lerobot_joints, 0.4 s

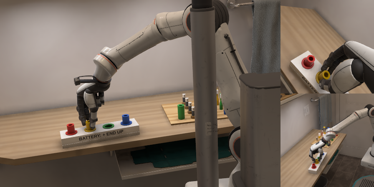R joints -49 17 100 -27 31 27, 510 500 74, -1 7 -100, 87 50 2, 23, tips 21 43 177, 34 87 179, 8 87 178, -15 61 79, -31 59 72. Torso joints 406. Camera -913 320 639, 95 -2 -31, -4 -100 -8
{"j1.pos": -48.6, "j2.pos": 17.4, "j3.pos": 99.7, "j4.pos": -27.0, "j5.pos": 30.7, "j6.pos": 26.5, "grip.pos": 17, "thumb_x.pos": 20.9, "thumb_y.pos": 42.5, "thumb_z.pos": 176.9, "index_x.pos": 34.2, "index_y.pos": 86.5, "index_z.pos": 178.8, "middle_x.pos": 8.5, "middle_y.pos": 86.8, "middle_z.pos": 177.9, "ring_x.pos": -14.7, "ring_y.pos": 60.8, "ring_z.pos": 79.4, "little_x.pos": -31.2, "little_y.pos": 59.1, "little_z.pos": 72.1, "t1.pos": 406.5}

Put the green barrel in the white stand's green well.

{"j1.pos": -47.0, "j2.pos": 13.7, "j3.pos": 98.2, "j4.pos": -25.2, "j5.pos": 36.6, "j6.pos": 20.8, "grip.pos": 26, "thumb_x.pos": 20.9, "thumb_y.pos": 38.0, "thumb_z.pos": 176.9, "index_x.pos": 34.1, "index_y.pos": 95.0, "index_z.pos": 177.7, "middle_x.pos": 8.5, "middle_y.pos": 94.3, "middle_z.pos": 177.9, "ring_x.pos": -14.5, "ring_y.pos": 57.4, "ring_z.pos": 90.5, "little_x.pos": -30.2, "little_y.pos": 56.0, "little_z.pos": 81.5, "t1.pos": 406.5}
